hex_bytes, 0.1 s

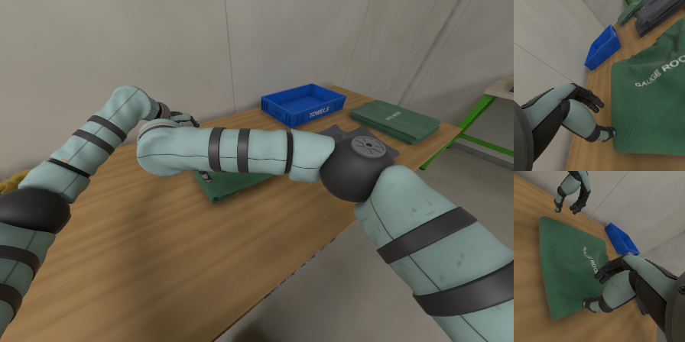R -117 330 337, 4 99 10, 34 -11 93, 39, tips 13 13 105, 18 65 105, 4 65 105. L -231 334 516, 8 99 12, -51 15 -85, 39, tips 13 -13 105, 18 -65 105, 3 -65 105. Base. Head 0 28. Camera 442, 0 70 72, 100 0 0

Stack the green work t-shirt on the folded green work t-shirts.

8667E68757E27FB87D83A8008008008008008008008008007BA83885E80482289B82A800800800800800800800800800800800800800800
